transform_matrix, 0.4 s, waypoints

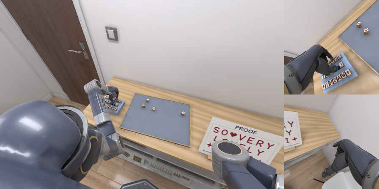R 334 -444 257, 0 0 -100, 68 -73 0, 72, tips 15 -12 123, 15 106 124, 6 44 75, -10 40 66, -22 39 60. L 450 486 78, 0 0 -100, -99 -13 0, 12, tips 15 -27 124, 15 -66 126, 6 -43 72, -10 -41 64, -21 -39 58. Base. Head 32 47. Camera 101 43 700, 58 36 -73, 53 -85 0
right matrix: 0.731 0.682 -0.002 0.334 0.682 -0.731 0.000 -0.444 -0.002 -0.001 -1.000 0.257; gripper: 0.072; thumb: 0.015 -0.012 0.123; index: 0.015 0.106 0.124; middle: 0.006 0.044 0.075; ring: -0.010 0.040 0.066; little: -0.022 0.039 0.060
left matrix: 0.128 -0.992 -0.001 0.450 -0.992 -0.128 0.003 0.486 -0.003 0.001 -1.000 0.078; gripper: 0.012; thumb: 0.015 -0.027 0.124; index: 0.015 -0.066 0.126; middle: 0.006 -0.043 0.072; ring: -0.010 -0.041 0.064; little: -0.021 -0.039 0.058
base: 0.000 0.000 0.000
head: 0.560 0.821

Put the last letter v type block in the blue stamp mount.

right matrix: 0.731 0.682 -0.002 0.334 0.682 -0.731 0.000 -0.444 -0.002 -0.002 -1.000 0.257; index: 0.016 0.106 0.124; ring: -0.010 0.041 0.067; little: -0.021 0.040 0.061
left matrix: -0.061 -0.998 -0.001 0.504 -0.998 0.061 0.001 0.352 -0.001 0.001 -1.000 0.076; middle: 0.006 -0.044 0.074; ring: -0.010 -0.040 0.065; little: -0.021 -0.039 0.059
